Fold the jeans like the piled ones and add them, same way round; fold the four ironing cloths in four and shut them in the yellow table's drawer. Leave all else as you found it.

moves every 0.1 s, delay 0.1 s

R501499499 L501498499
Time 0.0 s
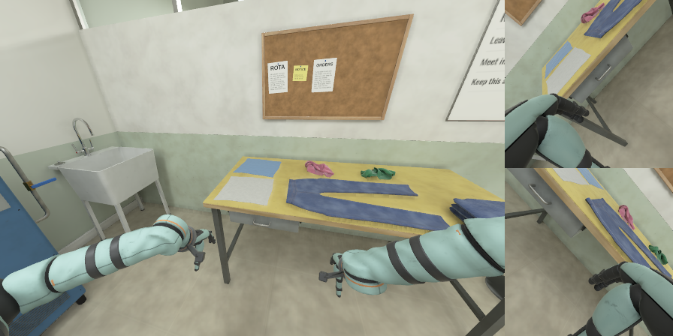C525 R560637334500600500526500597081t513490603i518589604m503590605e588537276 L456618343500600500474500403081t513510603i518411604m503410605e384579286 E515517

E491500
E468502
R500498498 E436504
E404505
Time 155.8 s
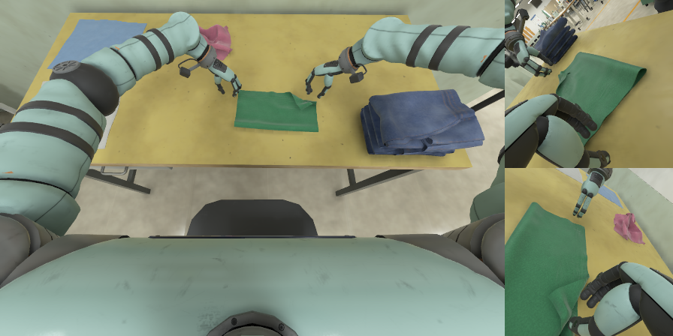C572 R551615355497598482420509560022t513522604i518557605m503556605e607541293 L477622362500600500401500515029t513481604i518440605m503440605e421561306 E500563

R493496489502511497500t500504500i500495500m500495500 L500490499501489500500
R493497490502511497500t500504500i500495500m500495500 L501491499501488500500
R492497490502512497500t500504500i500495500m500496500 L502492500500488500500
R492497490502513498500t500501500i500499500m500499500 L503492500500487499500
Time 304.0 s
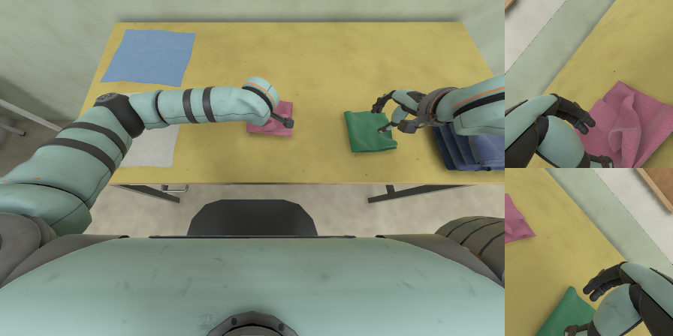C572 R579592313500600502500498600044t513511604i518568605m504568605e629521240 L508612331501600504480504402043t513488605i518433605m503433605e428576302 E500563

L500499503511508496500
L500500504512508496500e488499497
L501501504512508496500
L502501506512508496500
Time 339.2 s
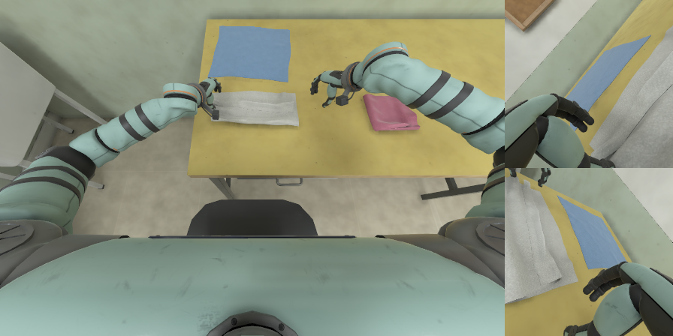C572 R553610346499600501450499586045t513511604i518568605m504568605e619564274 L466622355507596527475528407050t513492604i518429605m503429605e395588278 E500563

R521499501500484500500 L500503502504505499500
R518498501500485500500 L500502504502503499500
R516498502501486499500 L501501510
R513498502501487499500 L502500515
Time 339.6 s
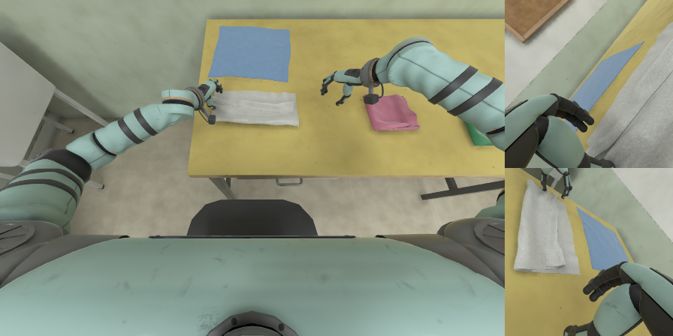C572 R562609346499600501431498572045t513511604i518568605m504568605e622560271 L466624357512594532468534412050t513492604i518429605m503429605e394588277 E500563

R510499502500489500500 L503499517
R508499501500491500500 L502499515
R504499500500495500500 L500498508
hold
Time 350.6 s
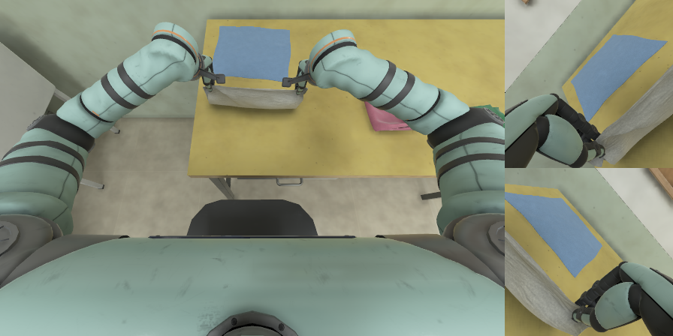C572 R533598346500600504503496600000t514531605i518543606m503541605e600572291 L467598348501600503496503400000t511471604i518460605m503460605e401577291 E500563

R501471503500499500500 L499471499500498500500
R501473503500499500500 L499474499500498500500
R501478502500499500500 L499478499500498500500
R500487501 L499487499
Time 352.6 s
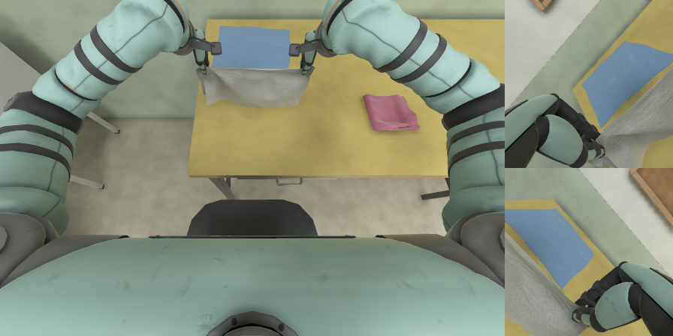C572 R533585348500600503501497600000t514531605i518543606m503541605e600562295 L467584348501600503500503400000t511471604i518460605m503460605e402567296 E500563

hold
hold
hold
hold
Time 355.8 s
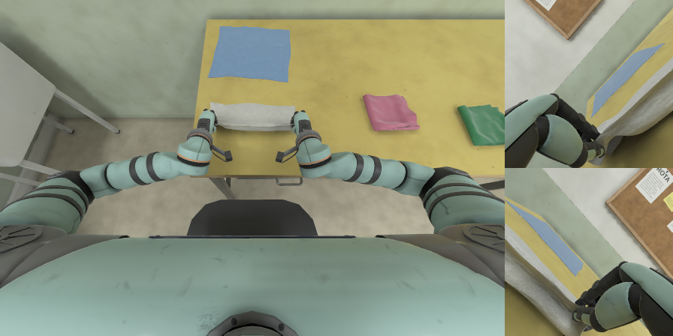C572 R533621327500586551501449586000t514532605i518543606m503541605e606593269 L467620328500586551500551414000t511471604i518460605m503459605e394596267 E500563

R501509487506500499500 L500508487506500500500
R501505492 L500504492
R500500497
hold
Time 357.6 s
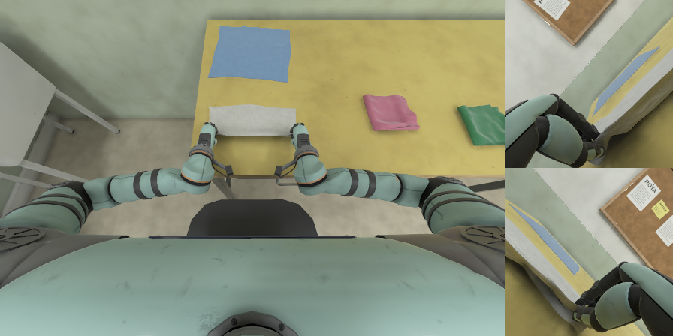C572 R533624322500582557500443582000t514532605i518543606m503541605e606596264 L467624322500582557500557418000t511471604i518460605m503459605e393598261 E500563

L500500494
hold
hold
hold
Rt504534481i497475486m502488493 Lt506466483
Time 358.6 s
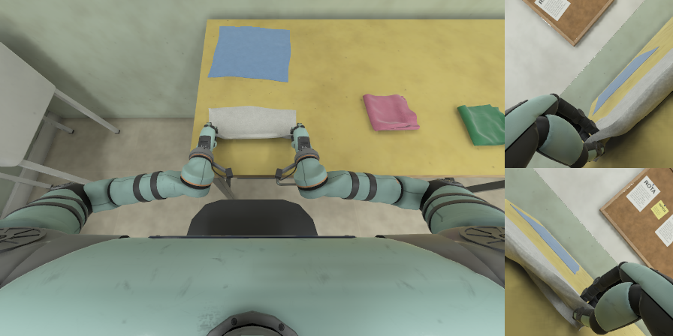C572 R533624320500582557500443582010t513529604i518550605m503553606e606596263 L467624320500582557500557418011t513473604i518450605m503449605e393599260 E500563

Rt499492500i500507500m500505499 L500498499t500507500i500491499m500492500
R500497499t500498500i500501500m500501500 L500498500t500502500i500498500m500496500
R500497499 L500497500
L500497499i500502501
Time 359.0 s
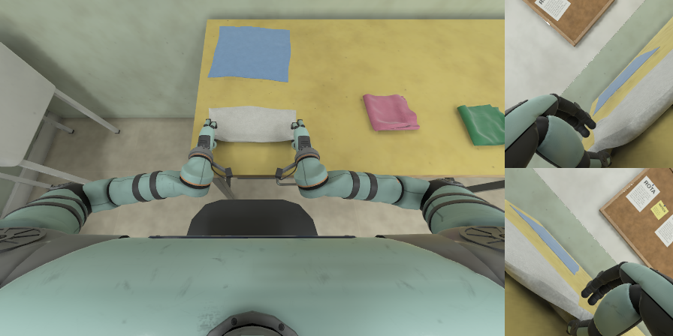C572 R533624320500582557500443582031t513517604i518561605m503561605e606596263 L467624321500582557500557418032t513483604i518438605m503439605e393599260 E500563

R500498494 L500498494
R500497489 L500498489
R500496485 L500496485
R499495484e502501495 L500495484501500500500
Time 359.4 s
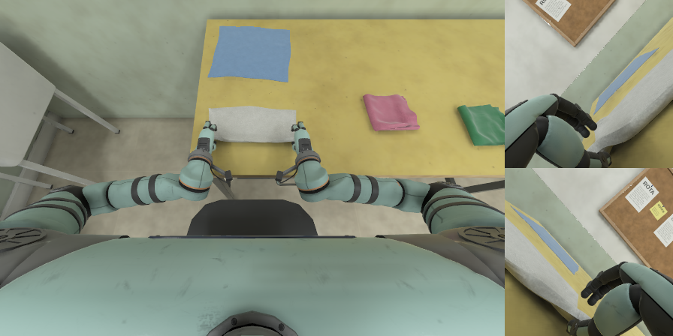C572 R533623317500582557500443582031t513518604i518561605m504561605e607596261 L467623317500582557500557418031t513483604i518439606m503439605e393599259 E500563

R499492486 L500492486
R500487490 L500487490
R500483494 L500483494e500500502
R500481496 L500481496e500499504
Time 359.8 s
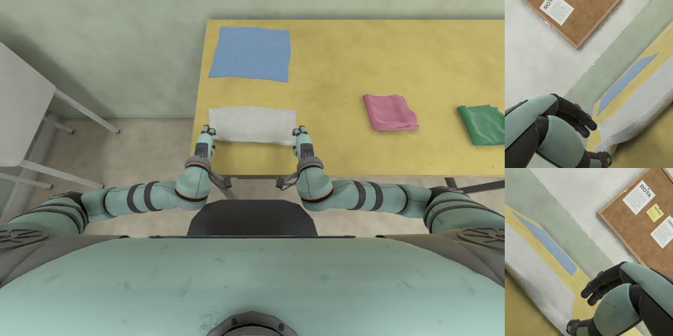C572 R533619312500582557500443582031t513518604i518561605m504561605e607597259 L467619313500582558500558418031t513483604i518440606m503439605e393600255 E500563

R500487498 L500487498
hold
hold
hold
R500498500499496500500t500495500i500506500m500506500 L500498502498504500500t500505500i500494500m500494500
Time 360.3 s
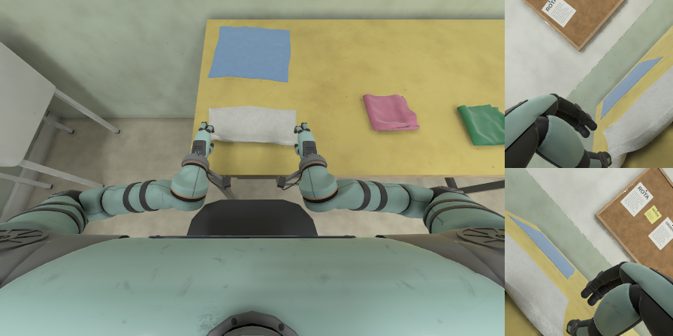C572 R533615312500582557500443582031t513518604i518561605m504561605e607597259 L467615312500582558500558418031t513483604i518440606m503439605e393600256 E500563

R500496501496492500500t500493500i500507500m500507500 L500496505496508500500t500507500i500492500m500493500
R499496502495491500500e513484506 L500495506495509501500i500493500
R497496502494490500500e503510471 L500496507495509501500
R498495503494489499500e486538434 L500496508495510501500
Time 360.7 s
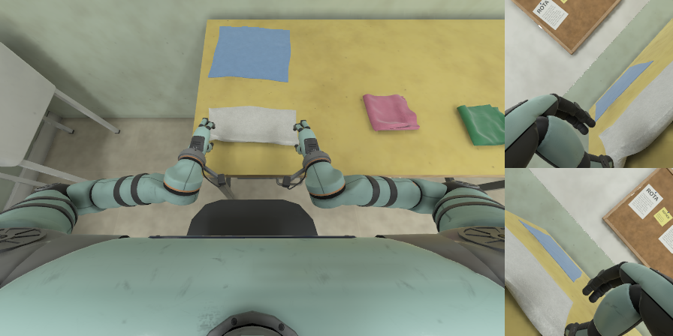C572 R532614312495585553493447584042t513512604i518567605m503567606e611592261 L467614314505585553491553416042t513488604i518433606m503433605e388595260 E500563

R501495502495489498500e474541432 L501495507494511501500
R501495502496489498500e480523461 L502495507494512501500
R499496503496488499500e498502494 L502496509494513502500
R497497504495488498500 L503497511494513502500
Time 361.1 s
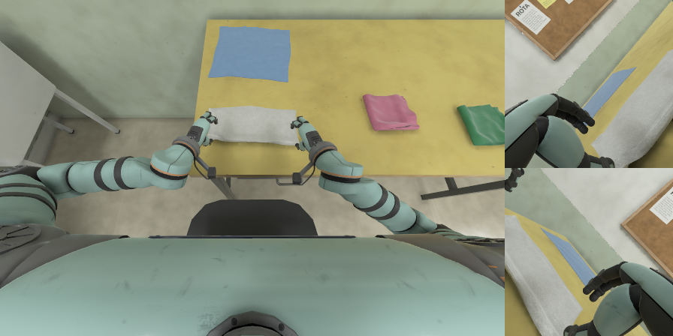C572 R532613314489589544477455586044t513511604i518568605m504568606e603606238 L468613318511589545476546414045t513489604i518432606m503432605e383583267 E500563

R496497504495487498500 L503497511494513502500
R496497504495486498500 L504496510494513502500
R495497503494486498500 L504496509495514502500
R494497502495486497500 L504497509495515503500
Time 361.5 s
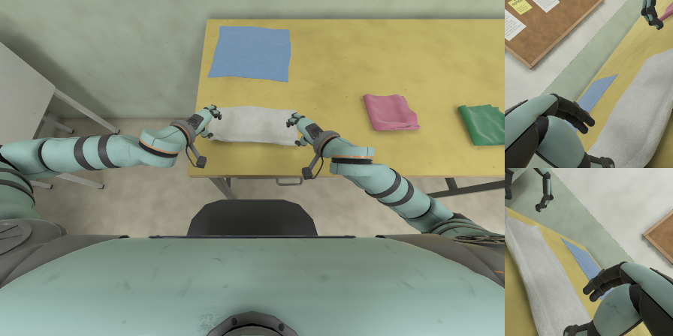C572 R530612315484593534458463583044t513511604i518568605m504568606e610599246 L469612322516593533458537417045t513489604i518432606m503432605e379570273 E500563

R494497503495486497500 L505497510495515503500
R494497504495485498500 L506497511495515503500e504473517
R493498504496485498500 L506498511496515503500e507473518
R492498503496485497500 L507498511496515503500
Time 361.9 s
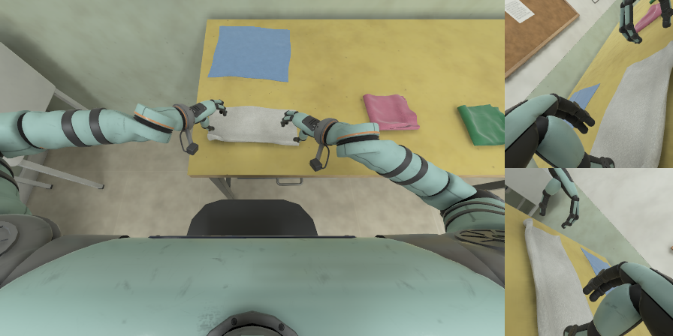C572 R527612316482596522439471574044t513511604i518568605m504568606e615589258 L472612326518596522438528427045t513489604i518432606m503432605e380559279 E500563

R491498503496484497500 L508498511496515503500
R490498503497484497500 L509498510497515503500
R489498503498485496500 L510498510498516503500
R488499503498485496500 L512499510498516504500
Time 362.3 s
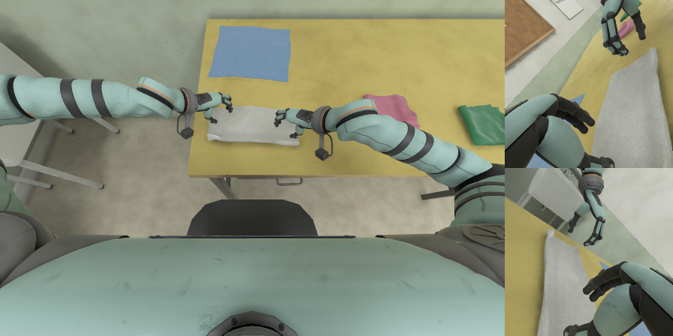C572 R523612318482598513422478558044t513511604i518568605m504568606e615581268 L475612331518598513422522442045t513489604i518432606m503432605e385547287 E500563

R487499503498485496500 L515500508498516504500e540453530
R487499503498486496500 L516501506498515504500e564434533
R488499502499487496500e492495513 L513500509499512504500e590425529
R488500501499487497500e486494520 L509497512500511505500e592442517
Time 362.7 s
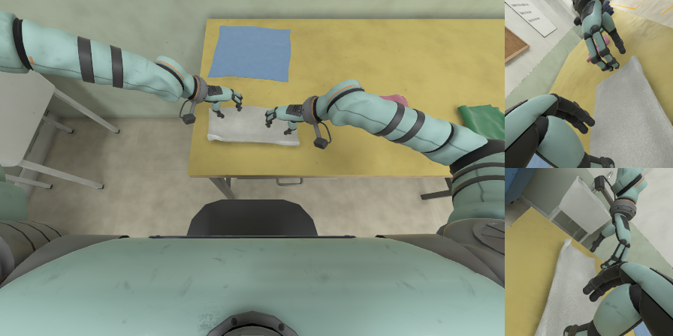C572 R517612319487599506409485540044t513511604i518568605m504568606e611576278 L481613335515599505409516462045t513489604i518432606m503432605e403526300 E500563

R486501501498486496500e484494523 L510497511500513506500e572471508
R484501503498486496500 L512500508499514505500e549493505
R482499503499487496500 L513501508499513504500e534504505
R481502501499488496500 L514503507499512504500e525510505
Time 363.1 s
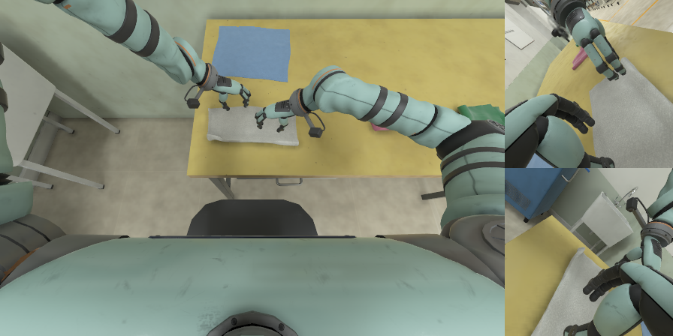C572 R511613320492600502402491520044t513511604i518568605m504568606e603574287 L486613340509600503402509481045t513489604i518432606m503432605e433511305 E500563

R480503501500488496500 L517503506499512504500e524513505
R480508501500491497500e487504511 L519509504499509504500e521518506
R481513501500495498500e477507508 L520514503500505502500e515522506
R484519500500497499500 L515520500500503500500e508527507
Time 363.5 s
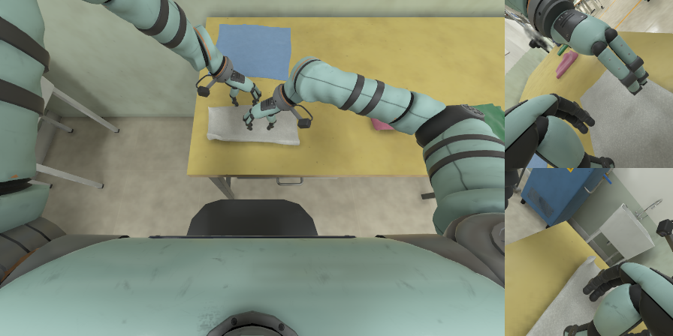C572 R503615321497600500400497503044t513511604i518568605m504568606e595573294 L493615343503600499400503498045t513489604i518432606m503432605e445515307 E500563

R490524498 L508524498500501500500e500529507
R495516499 L503516499
R498504499
hold
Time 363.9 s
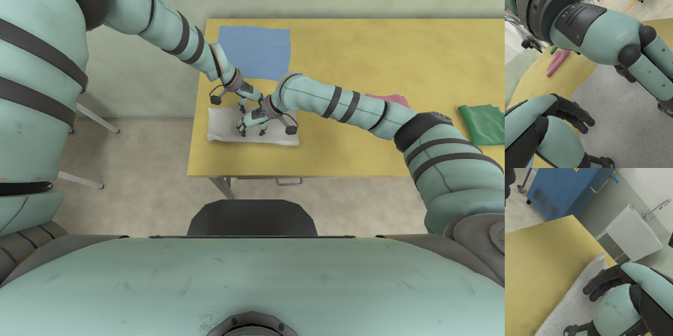C572 R498624321498600499400498500044t513511604i518568605m504568606e589579294 L498624344502600499400502500045t513489604i518432606m503432605e446525309 E500563

hold
hold
hold
R500500500 L499501499
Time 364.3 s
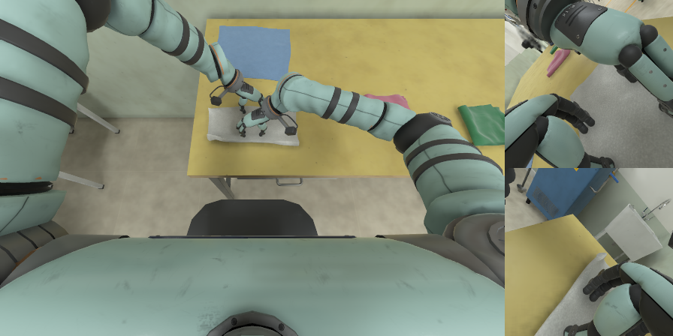C572 R498625321498600500400498500044t513511604i518568605m504568606e589579294 L498625344502600499400502500045t513489604i518432606m503432605e446525309 E500563

R500502500 L499502499
R499502499 L500502499e496507501
R499502499 L500501499e495508502
L499500499
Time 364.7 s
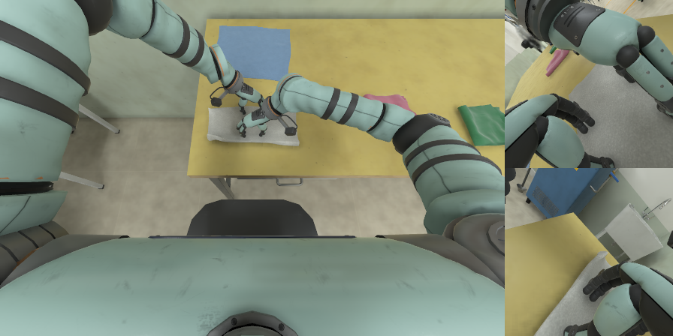C572 R498626321498600500400498500044t513511604i518568605m504568606e588580294 L498626344502600499400502500045t513489604i518432606m503432605e445527310 E500563

hold
R500498499
hold
hold
R500500499 L499501499
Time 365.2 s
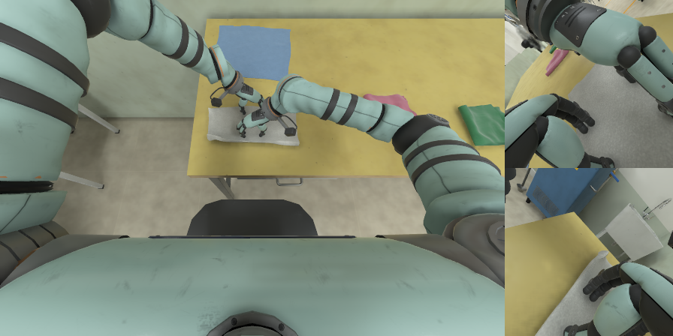C572 R498626321498600500400498500044t513511604i518568605m504568606e588580293 L498626344502600499400502500045t513489604i518432606m503432605e444527310 E500563

R500502499 L499502499
R499503499 L500502499
R499502499 L500502499
R500502499 Lt499500500
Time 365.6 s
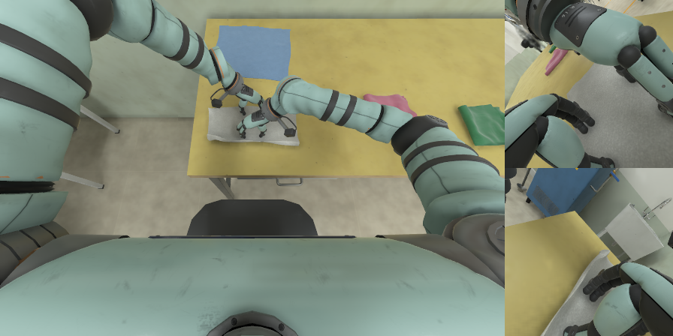C572 R498627321498600500400498500045t513510604i518568605m504568605e588581293 L498627344502600499400502500045t513490604i518432606m503432605e444528310 E500563

hold
L500501499t500499500
hold
Lm501499501
Rm500501499
Lt499499501
Rm500501500 Lm500499500
hold
Lm500498500
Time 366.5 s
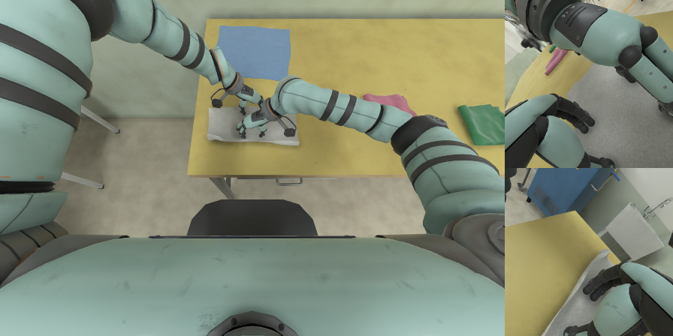C572 R498627322498600500400498500045t512510604i518568605m503569605e588581294 L498627344502600499400502500045t513490605i518432606m504432605e444528311 E500563

Rt501504500i500497500m500498500 Lt500497500i500503500m500503500
Rt500506500i500495500m500495500 Lt500495500i500505500m500505500
hold
Ri500495500m500495500 L499501499i500506500m500505500
Ri500496500m500495500 Li500506500m500505500
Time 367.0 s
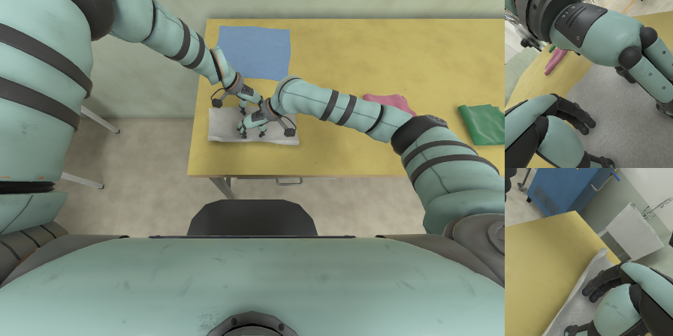C572 R498627322498600500400498500040t512512604i518564605m503565605e588581294 L498627344501600499400501500041t513489605i518436606m504436605e445528311 E500563

R499501499i500496500m500495500 Li500506500m500505500
Rt500505500i500496500m500495500 Lt500495500i500506500m500505500
Ri500496500m500495500 Li500506500m500505500
Rt501505500i500496500m500495500 L500500500t500494500i500506500m500505500
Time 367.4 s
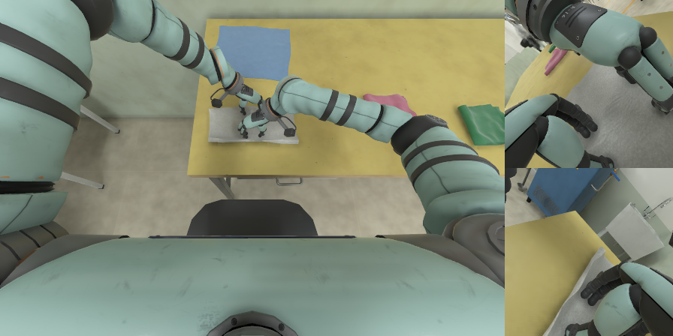C572 R498627322498600500400498500034t512513604i518559605m504560605e588581294 L498627344501600499400501500034t512488605i518442606m504441605e445528310 E500563

Rt501505500i500496500m500495500 Lt500493500i500507500m500505500
Rt501505500i500496500m500495500 L500501499t500492500i500507500m500505500
Rt501506500i500496500m500495500 Lt500492499i500507499m500505499
Ri500495500m500495500 Lt500491499i500508499m500506500
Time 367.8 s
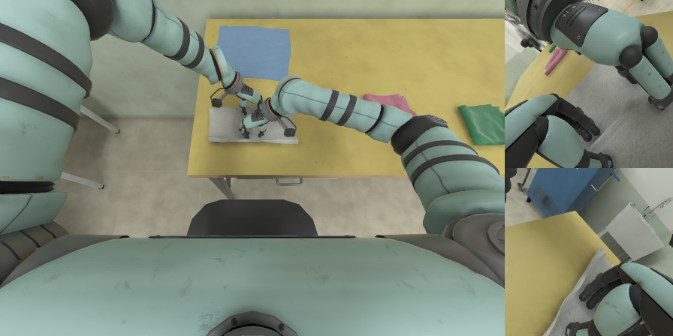C572 R498627322498600500400498500027t512515604i518555605m504554605e588581294 L498627344501600499400501500024t512485605i518449606m504447606e444528310 E500563

Rt500506500i500495500m500495500 Lt501491499i500507499m500505500
Rt500507500i500495500m500495500 Lm500505500
Ri500495500m500495500 Lt500493500i500505500m500505500
Rt501508500i500495500m500495500 Lt500494500i500504499m500505500
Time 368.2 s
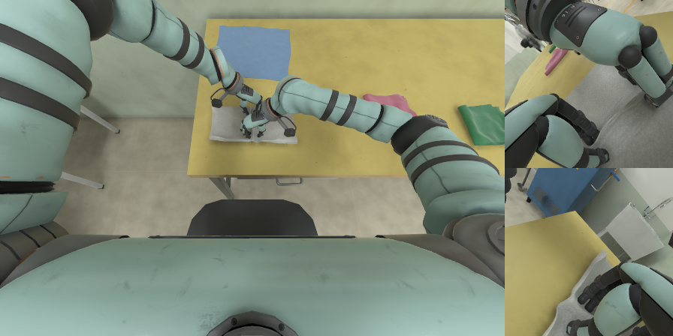C572 R498627322498600500400498500019t512517605i518550605m504549605e588581294 L498627344502600499400502500010t513478605i518457605m504452605e444528310 E500563

Rt501503500i500494500m500495500 Lt500493500i500504499m500505500
Ri500494500m500495500 Lt500492500m500506500
Ri500494499m500495500 Lt500496499m500506499
Ri500494498m500495500 Lt501488497i499505498m500503498
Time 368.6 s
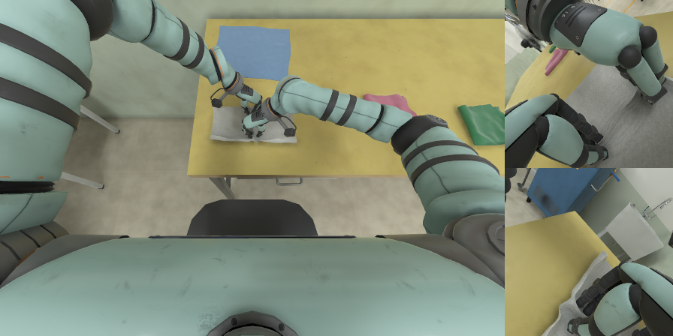C572 R498627322498600500400498500012t512519605i518544606m504543605e588581294 L498627344502600499400502500003t513475606i518461605m504457606e444528311 E500563

Rt502519496i499491497m500496498 Lt502475490i498514493m500507495
R500501500t503532489i498485492m501493495 Lt504464483i496521488m501510494
Rt505540482i497481488m501490493 Lt505463480i496523486m501510494
Lt505464481
